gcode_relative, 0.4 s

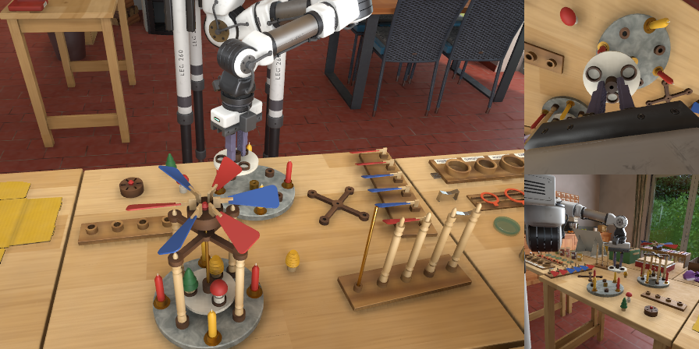R 640 49 152, 0 0 -100, -72 70 -1, 21. Base. Camera 1466 88 703, -80 2 -59, -1 100 5

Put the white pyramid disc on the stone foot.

G91 G1 X-32.8 Y36.5 Z-46.9 A0.2 B0.0 C4.1 S10.7
